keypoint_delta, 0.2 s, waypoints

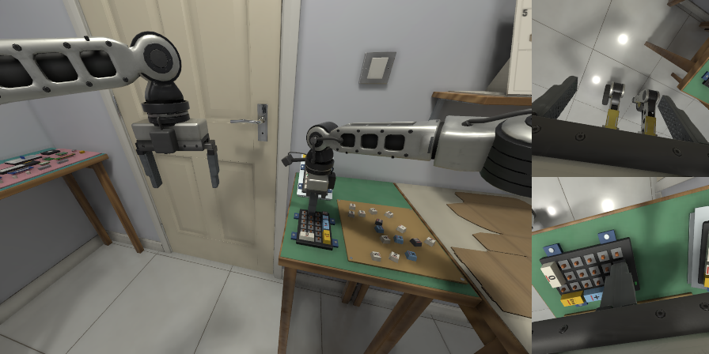R 134 324 408, 0 100 0, 24 0 97, 0. L -165 183 316, 0 100 0, 100 0 0, 110. Base. Camera 356, 0 48 88, 100 0 0

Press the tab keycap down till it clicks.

R501515501499499494501499503 L500501501500500500500500500 B500500500
